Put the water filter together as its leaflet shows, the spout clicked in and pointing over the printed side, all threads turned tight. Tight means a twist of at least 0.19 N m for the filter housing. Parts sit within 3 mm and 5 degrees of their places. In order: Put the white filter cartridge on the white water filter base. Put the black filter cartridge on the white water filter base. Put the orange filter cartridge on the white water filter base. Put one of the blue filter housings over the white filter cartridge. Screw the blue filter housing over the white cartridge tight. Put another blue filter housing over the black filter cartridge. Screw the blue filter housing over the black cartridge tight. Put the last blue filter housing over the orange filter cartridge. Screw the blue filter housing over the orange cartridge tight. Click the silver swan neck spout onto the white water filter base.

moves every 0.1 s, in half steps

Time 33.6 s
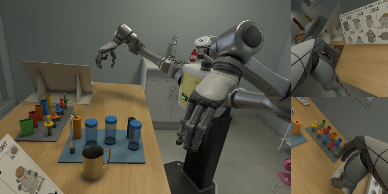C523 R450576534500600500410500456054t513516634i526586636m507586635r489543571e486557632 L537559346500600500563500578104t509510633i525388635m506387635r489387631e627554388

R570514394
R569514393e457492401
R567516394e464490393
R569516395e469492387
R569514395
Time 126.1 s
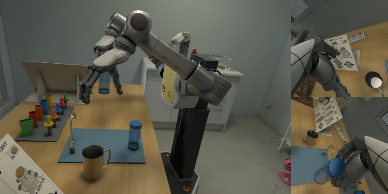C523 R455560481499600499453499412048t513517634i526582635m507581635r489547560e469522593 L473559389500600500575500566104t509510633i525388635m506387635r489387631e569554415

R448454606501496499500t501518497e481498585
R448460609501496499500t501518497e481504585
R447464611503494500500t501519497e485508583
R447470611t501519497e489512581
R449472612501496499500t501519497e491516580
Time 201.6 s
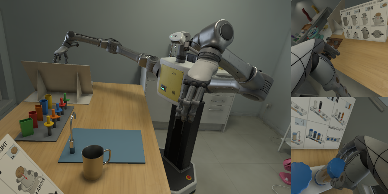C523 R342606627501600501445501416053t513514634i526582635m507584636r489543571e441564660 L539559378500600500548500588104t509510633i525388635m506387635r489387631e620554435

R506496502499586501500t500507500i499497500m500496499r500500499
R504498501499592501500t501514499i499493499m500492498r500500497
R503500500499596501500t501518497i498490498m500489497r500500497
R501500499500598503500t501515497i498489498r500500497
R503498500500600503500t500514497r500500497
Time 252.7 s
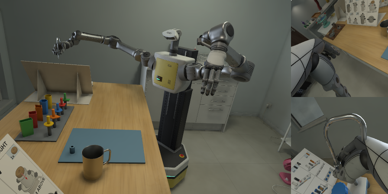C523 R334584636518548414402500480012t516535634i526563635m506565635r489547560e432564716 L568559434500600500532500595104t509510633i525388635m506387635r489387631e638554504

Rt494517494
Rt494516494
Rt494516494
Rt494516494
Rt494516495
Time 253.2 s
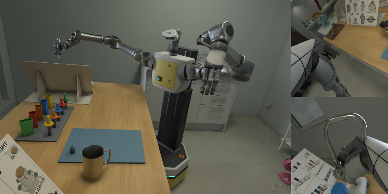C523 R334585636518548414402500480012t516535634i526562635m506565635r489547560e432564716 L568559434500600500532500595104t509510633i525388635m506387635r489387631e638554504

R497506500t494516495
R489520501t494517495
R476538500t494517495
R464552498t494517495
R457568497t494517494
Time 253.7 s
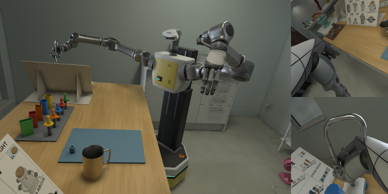C523 R328593636518548414402500480012t516535634i526562635m506565635r489547560e428570710 L568559434500600500532500595104t509510633i525388635m506387635r489387631e638554504

R454580497t494517494
R463580497t494517494
R476576497501500501500t494517494
R489562501t494517494
R499544501t494517494
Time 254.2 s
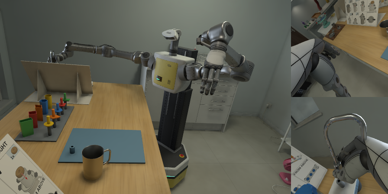C523 R319614635518549415402500479012t516535634i526562635m506565635r489547560e421584696 L568559434500600500532500595104t509510633i525388635m506387635r489387631e638554504

R501524501t494517494
R504508501t494517495
Rt494517495
Rt494517494
Rt494517494
Rt494517494
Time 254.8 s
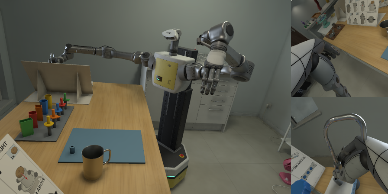C523 R319618635518549415402500479012t516535634i526562635m506565635r489547560e421586696 L568559434500600500532500595104t509510633i525388635m506387635r489387631e638554504

R503498497501500501500t494517494
R507500477510498506500t494517494
R514504457519498512500t494517494
R518504452521500513500t494517494
R516502461519500512500t494517494
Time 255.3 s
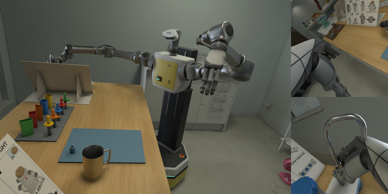C523 R320619629516558420402497478012t516535634i526562635m506565635r489547560e422583698 L568559434500600500532500595104t509510633i525388635m506387635r489387631e638554504

R510500477t494517494
R504498493503500503500t494517494
Rt494517494
Rt494517495m501490496
Rt494517495
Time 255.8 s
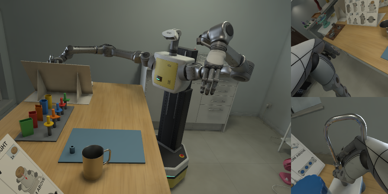C523 R321620625514564424403494478012t516535634i526562635m506565635r489547560e422581699 L568559434500600500532500595104t509510633i525388635m506387635r489387631e638554504

Rt494517494
Rt494517494
Rt494517494
R503500500t494516494
R503504500t494516494
R501508501t494517494
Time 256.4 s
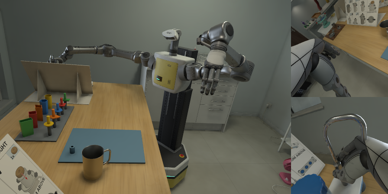C523 R321621625514564424403494478012t516535634i526562635m508565635r489547560e422582698 L568559434500600500532500595104t509510633i525388635m506387635r489387631e638554504

R501508501t494517495
R503508500t494517495
R503508500t494517495
R503508500t494517494
R503508500t494517494
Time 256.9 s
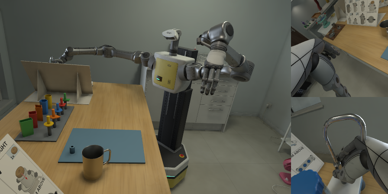C523 R321624625514564424403494478012t516535634i526562635m508565635r489547560e422584698 L568559434500600500532500595104t509510633i525388635m506387635r489387631e638554504

R503508500t494517494
R501508501t494517494m499490495
R503508500t494517494
R503510500t495514496i499495498m499491496
Rt496512497i500497499m499493497
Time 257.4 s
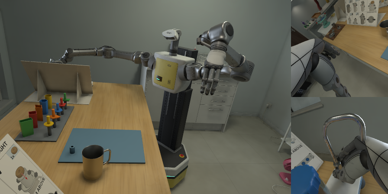C523 R321627625514564424403494478012t516535634i526562635m507565635r489547560e421585697 L568559434500600500532500595104t509510633i525388635m506387635r489387631e638554504

R504500501t496512497
Rt496512497
Rt496512496
Rt496512496
R501502501t496517494i498494498m500490496
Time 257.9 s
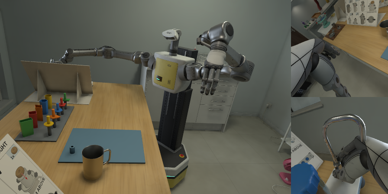C523 R321628625513564424403494478013t516535634i526562635m507566635r489547560e421586698 L568559434500600500532500595104t509510633i525388635m506387635r489387631e638554504

R501506501t496519494i498493497
R503512500t497519494m499489495
R503516500t496519494
R501522501t497520493i498492497m499488495
R501526501500500500500t497522492i498491497m499487494
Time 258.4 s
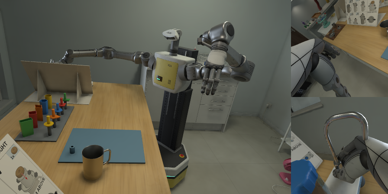C523 R321629625513563424403494478011t516536634i526562635m507566635r489547560e421588697 L569559434500600500532500595104t509510633i525388635m506387635r489387631e638554504

R501520501t497524491i498490497m499485494
R501508501t497525490i498490496m499484493
R501500501t497524490
R501494501t497525490
R502490504t497525490
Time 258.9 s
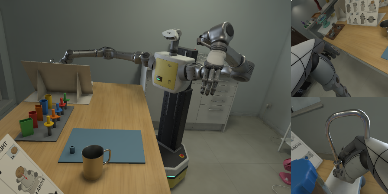C523 R321630624513563424403494478010t516537633i525561634m506565635r489547560e421587697 L568559434500600500532500595104t509510633i525388635m506387635r489387631e638554504

Rt497525490
Rt496523491i499492497m500486494
Rt497525490i499491497m500485493
Rt497525490m499485493
R501494501t497526490i498492497
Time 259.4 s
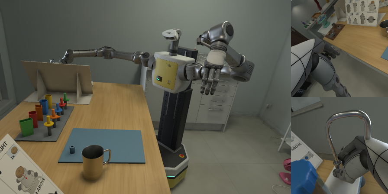C523 R321629625513563424403494478010t516536634i526560635m508565635r489547560e421587698 L568559434500600500532500595104t509510633i525388635m506387635r489387631e639554504

R501498501t497526490
R503506503t497525490
R503518503t497525490
R501524501t497525490
R500530503t496525490
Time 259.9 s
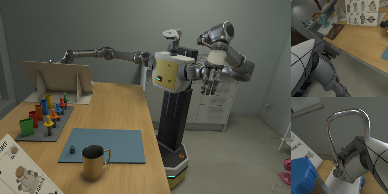C523 R321630624513563423403493478010t516537633i526561635m507565635r489547560e421588697 L569559434500600500532500595104t509510633i525388635m506387635r489387631e638554504

R500526503t496524490
R500516503t503526489i497489495m499486494
R500504503t503526490
R500494503t503526490
R502492504t503526490
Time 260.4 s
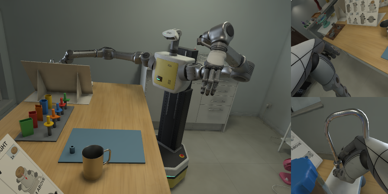C523 R321630624513563424403494478010t516537634i525560634m507565635r489547560e421588697 L568559434500600500532500595104t509510633i525388635m506387635r489387631e638554504

R502492504t503527489i498490496
Rt503527489
Rt503527489
R504496501t503527489
Rt503527489
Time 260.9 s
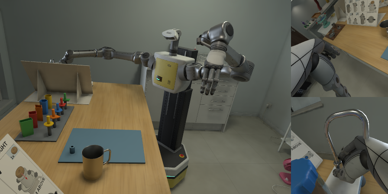C523 R321630624513563424403494478010t516537634i525560634m507565635r489547560e422587698 L568559434500600500532500595104t509510633i525388635m506387635r489387631e638554504

R503496503500500500500t502527489
Rt502526489
Rt502526489
R503496500t502526489
Rt502526489
Rt502526489
Rt502526489
Rt501518494i499493498m500491497
Rt500504499i500498499m500498499
Rt500499500i500501500m500501500
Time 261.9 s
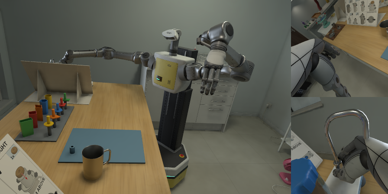C523 R321630624513564424403494478010t516537634i526561635m507566635r489547560e422587698 L568559434500600500532500595104t509510633i525388635m506387635r489387631e638554504

hold
R504498501i500501500m500501500
Rt500500499i500501500
Rt500497500i500504500m500503500
Rt499492500i500510500m500508500r500498504
Rt498490501i500513501m500511500r500499506
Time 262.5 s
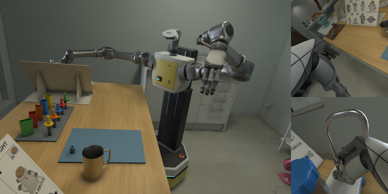C523 R322630624513563424403494478021t516532634i526567635m507571635r489546561e422587698 L568559434500600500532500595104t509510633i525388635m506387635r489387631e638554504

Rt498489500i500513500m500511500r500499506
Rt499493500i500508500m500506500r501499506
Rm500502500
Ri500502500r500499503
hold
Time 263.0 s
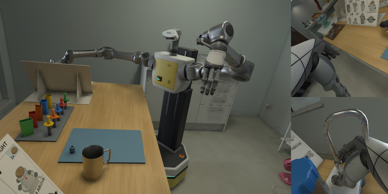C523 R322630624513563424403494478044t514521634i526580635m507581635r489544570e422587698 L568559434500600500532500595104t509510633i525388635m506387635r489387631e638554504

R502496507501500499500
R496490526501500493500r500500501
R491484546502500489500
R494480567
R499480582
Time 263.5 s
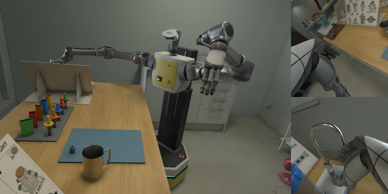C523 R320628633517564425402500478044t514521634i526581635m507581635r489544571e421587697 L568559434500600500532500595104t509510633i525388635m506387635r489387631e638554504

R511476590
R526474588
R542468580
R555462570e543448575
R565458563
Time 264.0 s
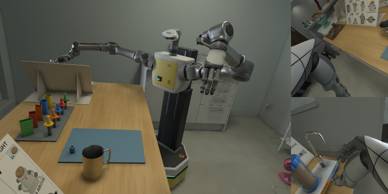C523 R329619658516564425402499479044t514521634i526581635m507581635r489544571e430578715 L568559434500600500532500595104t509510633i525388635m506387635r489387631e638554504

R568458555
R570458551
R562464544
R539476529
R519488514e510492509
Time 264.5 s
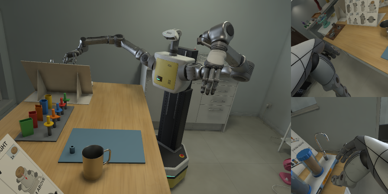C523 R344611668516564425402499478044t514521634i526581635m507581635r489544571e443560728 L569559434500600500532500595104t509510633i525388635m506387635r489387631e638554504

R510494506e508506509
R512496508e508504509
R513494509e508504509
R513490509e509500508
R513492506e510498506
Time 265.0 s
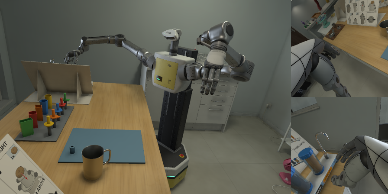C523 R346610670517564425402500478044t514521634i526581635m507581635r489544571e445560730 L568559434500600500532500595104t509510633i525388635m506387635r489387631e638554504

R510494504e506500505
Re503502503
hold
hold
hold
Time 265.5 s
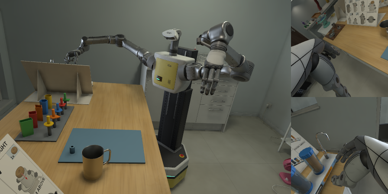C523 R346610670517564425403500478044t514521634i526581635m507581635r489544571e445560731 L568559434500600500532500595104t509510633i525388635m506387635r489387631e638554504

R506496500
hold
hold
hold
hold
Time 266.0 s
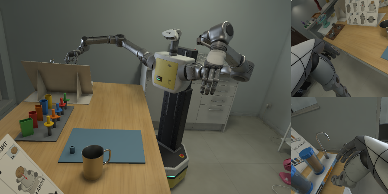C523 R346610670517564425403500478044t514521634i526581635m507581635r489544571e445560731 L568559434500600500532500595104t509510633i525388635m506387635r489387631e638554504

done
